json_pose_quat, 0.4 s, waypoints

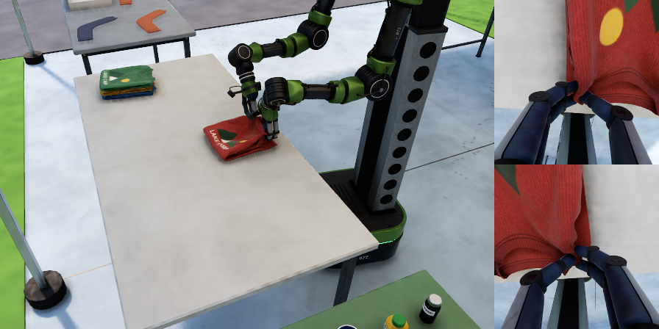R 509 9 47, -7 -1 -100, 19 -98 -1, 0, tips 0 -9 144, 12 5 146, -12 4 146. L 476 168 47, -7 -2 -100, 19 -98 0, 0, tips 0 9 144, 12 -3 147, -12 -4 146. Base. Camera 811 1383 912, -16 -77 -62, -98 21 0
{"right": {"position": [0.509, 0.009, 0.047], "rotation": [0.001, 0.995, 0.096, -0.037], "gripper": 0.000, "thumb": [0.000, -0.009, 0.144], "index": [0.012, 0.005, 0.146], "middle": [-0.012, 0.004, 0.146]}, "left": {"position": [0.476, 0.168, 0.047], "rotation": [0.006, 0.995, 0.097, -0.035], "gripper": 0.000, "thumb": [0.000, 0.009, 0.144], "index": [0.012, -0.003, 0.147], "middle": [-0.012, -0.004, 0.146]}, "base": [0.000, 0.000, 0.000]}

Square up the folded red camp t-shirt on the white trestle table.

{"right": {"position": [0.505, 0.007, 0.044], "rotation": [0.001, 0.995, 0.096, -0.023], "thumb": [0.000, 0.018, 0.128], "index": [0.012, -0.018, 0.132], "middle": [-0.012, -0.018, 0.133]}, "left": {"position": [0.471, 0.169, 0.045], "rotation": [0.004, 0.995, 0.097, -0.026], "thumb": [0.000, -0.020, 0.127], "index": [0.012, 0.021, 0.132], "middle": [-0.012, 0.019, 0.133]}}
